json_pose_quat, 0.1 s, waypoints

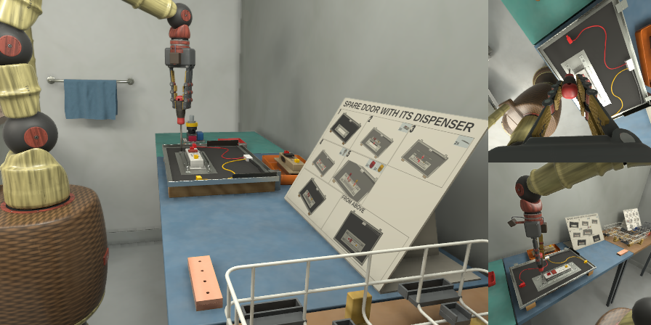R 429 239 183, 0 -1 -100, 91 -42 0, 30. Camera 431 -1037 301, 17 95 -25, 99 -17 2
{"arm": {"position": [0.429, 0.239, 0.183], "rotation": [0.002, 0.841, 0.540, -0.003], "gripper": 0.030}}

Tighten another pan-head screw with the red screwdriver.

{"arm": {"position": [0.429, 0.240, 0.189], "rotation": [0.001, 0.718, 0.696, -0.002], "gripper": 0.000}}
